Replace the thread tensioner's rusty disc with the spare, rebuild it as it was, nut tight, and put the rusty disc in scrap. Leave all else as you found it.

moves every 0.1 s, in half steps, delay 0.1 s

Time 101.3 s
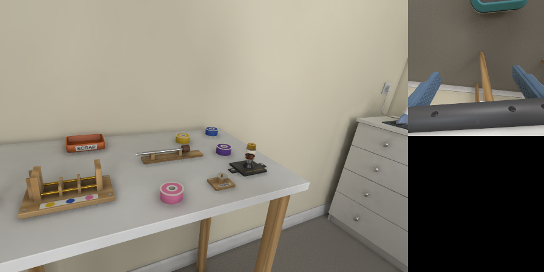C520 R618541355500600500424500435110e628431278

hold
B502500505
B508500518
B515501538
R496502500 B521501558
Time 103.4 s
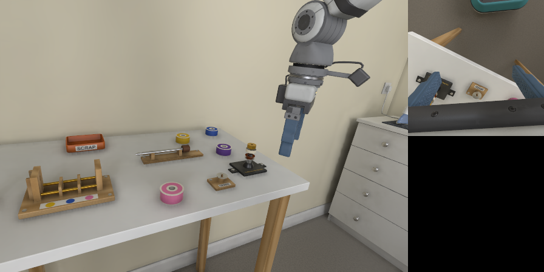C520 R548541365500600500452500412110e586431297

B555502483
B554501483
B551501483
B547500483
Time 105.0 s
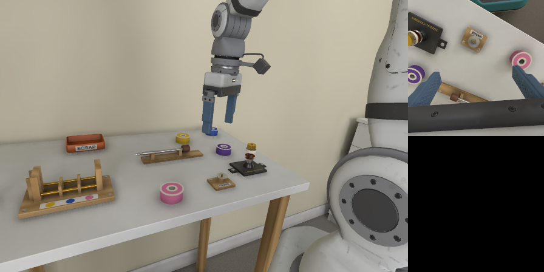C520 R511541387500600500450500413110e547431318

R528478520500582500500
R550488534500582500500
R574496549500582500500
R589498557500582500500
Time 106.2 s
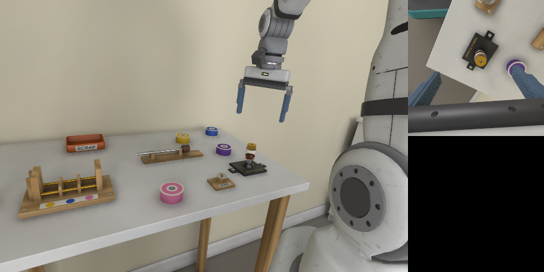C520 R541537407500600500411500546110e552432327

hold
R500500500500542500460
R499502501500584500460
R499512504500602500460
R499528507500604500460
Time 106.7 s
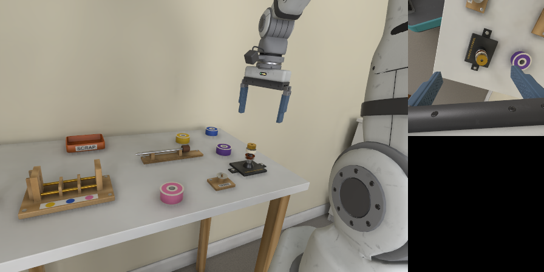C520 R541537407500600500428500570101e552432327

R499550510500604500460
R499566513500604500460
R499572513500604500466
R498568511500604500500
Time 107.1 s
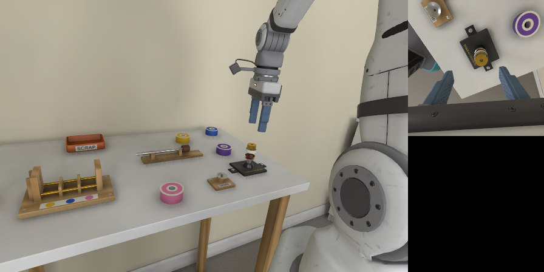C520 R540546409500600500497500600065e551434334

R499556507500604500500
R499544507501604499500
R499530504501604499500
R499518501500598500500
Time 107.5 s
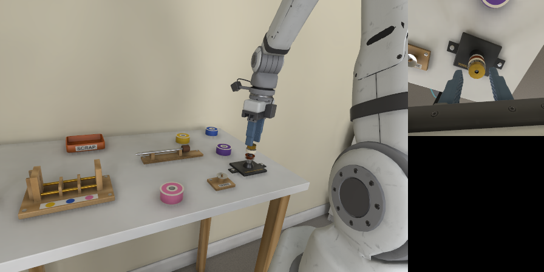C520 R540559411500600500567500574040e550437343

R500508500500562500500
R500502500500524500500
hold
hold
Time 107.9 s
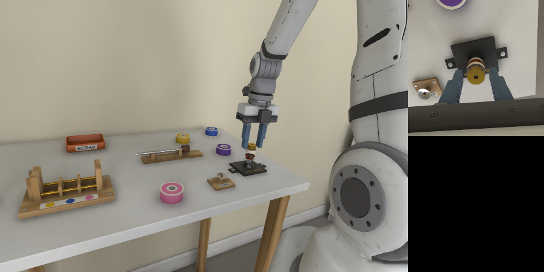C520 R540562411500600500593500536040e550438345

hold
R500500500500500500460
hold
hold
hold
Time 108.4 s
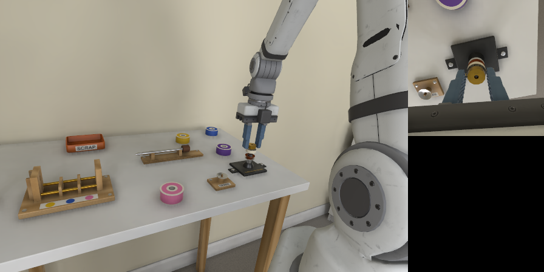C520 R540562411500600500594500535028e550438345

R500498500
hold
R500498500500472500500
R500498500500424500500
R500498500500390500500
